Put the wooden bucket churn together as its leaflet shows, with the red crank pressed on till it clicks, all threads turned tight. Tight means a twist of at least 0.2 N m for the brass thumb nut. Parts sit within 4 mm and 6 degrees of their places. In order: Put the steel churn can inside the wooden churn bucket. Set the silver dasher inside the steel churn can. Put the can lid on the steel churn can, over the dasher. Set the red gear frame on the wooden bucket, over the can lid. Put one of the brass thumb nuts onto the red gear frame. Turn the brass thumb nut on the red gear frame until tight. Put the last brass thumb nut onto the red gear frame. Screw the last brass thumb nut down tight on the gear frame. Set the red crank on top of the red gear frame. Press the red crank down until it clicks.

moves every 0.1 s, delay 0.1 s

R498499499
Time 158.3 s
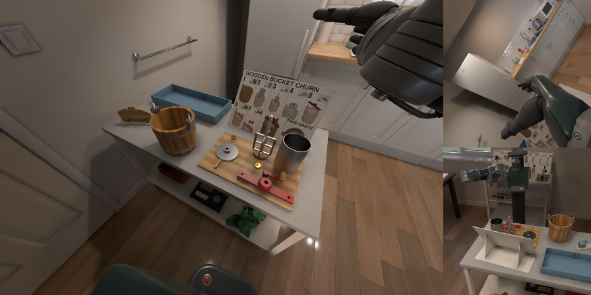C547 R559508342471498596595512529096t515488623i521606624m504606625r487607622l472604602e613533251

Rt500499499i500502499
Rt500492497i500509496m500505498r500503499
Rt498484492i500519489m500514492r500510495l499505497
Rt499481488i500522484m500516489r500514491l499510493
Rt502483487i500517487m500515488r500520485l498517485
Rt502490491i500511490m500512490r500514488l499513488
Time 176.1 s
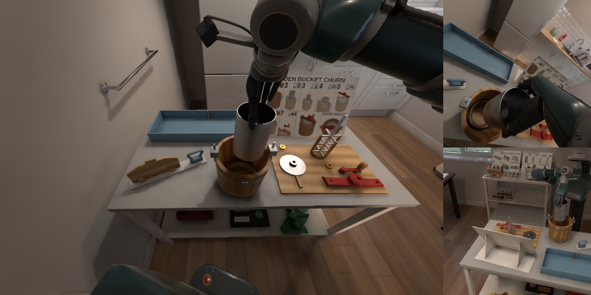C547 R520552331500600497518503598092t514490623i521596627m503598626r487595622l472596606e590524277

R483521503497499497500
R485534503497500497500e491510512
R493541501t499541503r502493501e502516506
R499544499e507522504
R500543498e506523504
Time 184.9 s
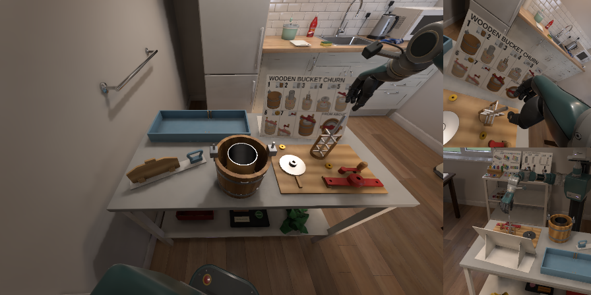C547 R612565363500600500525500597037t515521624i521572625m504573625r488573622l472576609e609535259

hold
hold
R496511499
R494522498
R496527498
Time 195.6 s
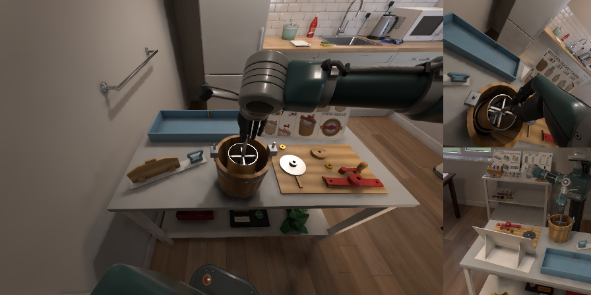C547 R516573331500600499517501599000t515537624i521548624m503555626r487547622l472549609e588516274

R499504499
R499505499
R499504499
R499504500
R499499499
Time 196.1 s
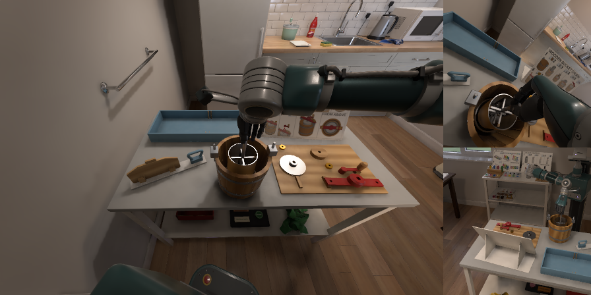C547 R516575331499600499517501599000t515537624i521548624m503555626r487547622l472549609e589517274

hold
hold
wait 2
R498499500
R498494500
R499480500
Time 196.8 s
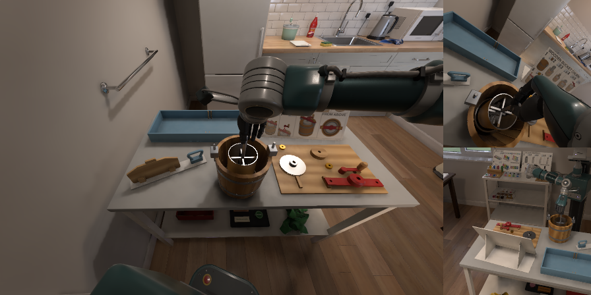C547 R516575331500600499517501599000t515537624i521548624m503555626r487547622l472549609e589517274

R499465500
R499455499
R498452499e495481490
R498456500e494482491
R498463500
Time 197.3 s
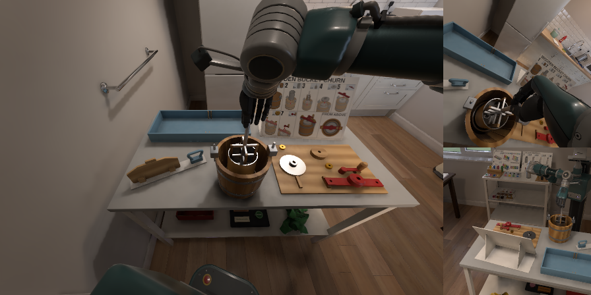C547 R516554331499600499517501599000t515537624i521548624m503555626r487547622l472549609e587509270

R499471500
R499479500
R498489499
R498497499
hold
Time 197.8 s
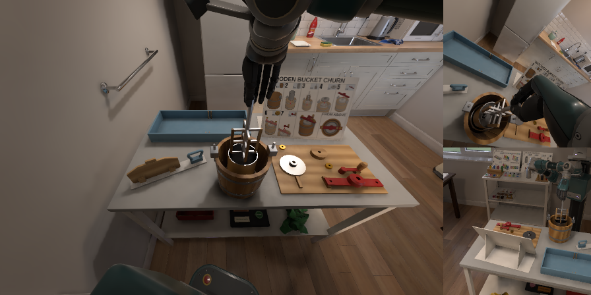C547 R516543331499600499517501599000t515537624i521548624m503555626r487547622l472549609e585506268

hold
hold
hold
hold
hold
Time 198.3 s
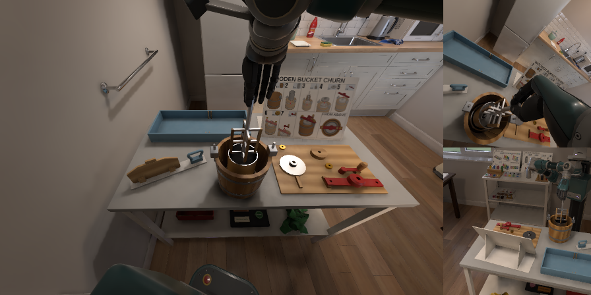C547 R516543331499600499517501599000t515537624i521548624m503555626r487547622l472549609e585506268

hold
R499500500500500499500
R498501500
R498502499500501499500
R499503499
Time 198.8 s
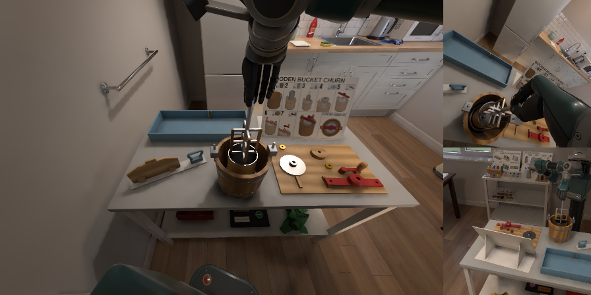C547 R516544332500600499517501599000t515537624i521548624m503555626r487547622l472549609e585506269

R499503499
R499504499
R498504499
R498504499
R498504499
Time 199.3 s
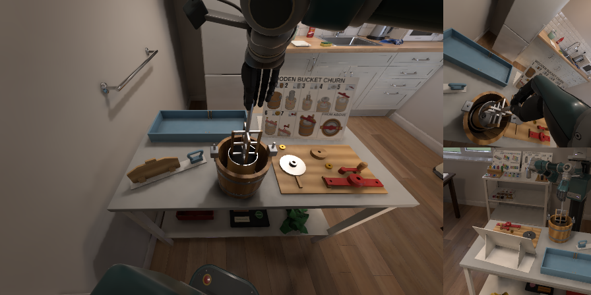C547 R516546331501600499518501598000t515537624i521548624m503555626r487547622l472549609e585507269

R499505499
R499504500
R499504500
R498503499
hold
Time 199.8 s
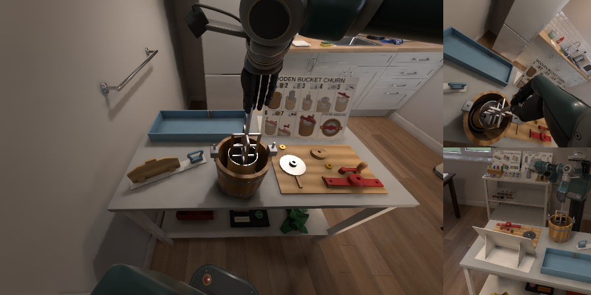C547 R516549332501600499518501598000t515537624i521548624m503555626r487547622l472549609e586508270

R498500499
hold
hold
R499511499
R499524499e503507503
